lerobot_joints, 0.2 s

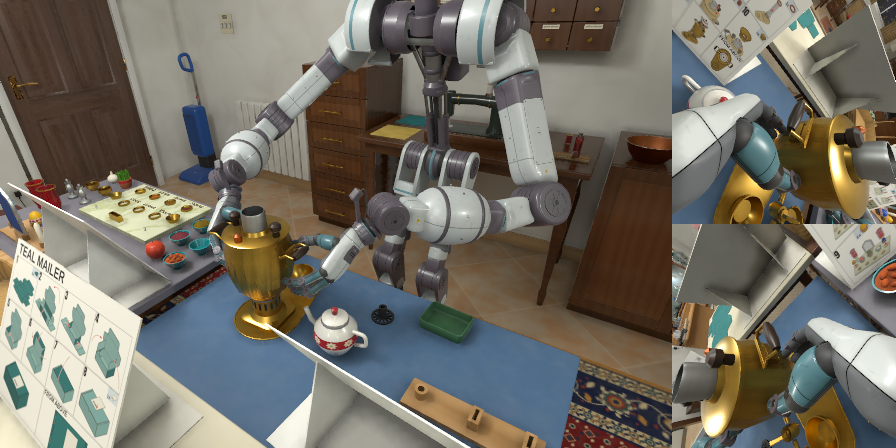R joints 40 45 -42 95 80 -35 72, 711 -128 119, 3 96 -27, 82 -18 -54, 78, tips 21 9 154, 30 108 154, 6 108 155. L joints 27 28 -30 107 29 -45 110, 690 33 118, 32 -90 -28, -73 -43 54, 78, tips 21 -9 153, 30 -107 154, 6 -107 154. Torso joints 530. Base. Camera 1222 634 662, -66 -57 -49, -64 77 -4
{"right_j1.pos": 40.5, "right_j2.pos": 45.3, "right_j3.pos": -41.9, "right_j4.pos": 95.0, "right_j5.pos": 79.8, "right_j6.pos": -34.9, "right_j7.pos": 72.1, "right_grip.pos": 66, "right_thumb_x.pos": 21.4, "right_thumb_y.pos": 8.7, "right_thumb_z.pos": 153.7, "right_index_x.pos": 29.7, "right_index_y.pos": 107.5, "right_index_z.pos": 154.4, "right_middle_x.pos": 5.7, "right_middle_y.pos": 107.8, "right_middle_z.pos": 154.7, "left_j1.pos": 26.8, "left_j2.pos": 28.1, "left_j3.pos": -30.1, "left_j4.pos": 107.5, "left_j5.pos": 28.9, "left_j6.pos": -45.0, "left_j7.pos": 110.1, "left_grip.pos": 66, "left_thumb_x.pos": 21.2, "left_thumb_y.pos": -8.5, "left_thumb_z.pos": 153.5, "left_index_x.pos": 30.1, "left_index_y.pos": -106.9, "left_index_z.pos": 154.4, "left_middle_x.pos": 6.2, "left_middle_y.pos": -107.1, "left_middle_z.pos": 154.1, "t1.pos": 530.1, "forward.pos": 0.0, "left.pos": 0.0, "turn_left.pos": 0.0}

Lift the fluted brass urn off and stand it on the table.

{"right_j1.pos": 40.3, "right_j2.pos": 44.9, "right_j3.pos": -42.3, "right_j4.pos": 96.0, "right_j5.pos": 77.5, "right_j6.pos": -34.7, "right_j7.pos": 74.4, "right_grip.pos": 65, "right_thumb_x.pos": 21.4, "right_thumb_y.pos": 9.1, "right_thumb_z.pos": 153.7, "right_index_x.pos": 29.7, "right_index_y.pos": 106.5, "right_index_z.pos": 154.7, "right_middle_x.pos": 5.7, "right_middle_y.pos": 107.8, "right_middle_z.pos": 154.6, "left_j1.pos": 26.9, "left_j2.pos": 26.5, "left_j3.pos": -30.4, "left_j4.pos": 107.3, "left_j5.pos": 27.2, "left_j6.pos": -45.8, "left_j7.pos": 110.5, "left_grip.pos": 66, "left_thumb_x.pos": 21.4, "left_thumb_y.pos": -8.3, "left_thumb_z.pos": 153.5, "left_index_x.pos": 30.1, "left_index_y.pos": -107.1, "left_index_z.pos": 154.4, "left_middle_x.pos": 5.7, "left_middle_y.pos": -107.4, "left_middle_z.pos": 154.2, "t1.pos": 530.1, "forward.pos": -0.1, "left.pos": 0.0, "turn_left.pos": 0.0}
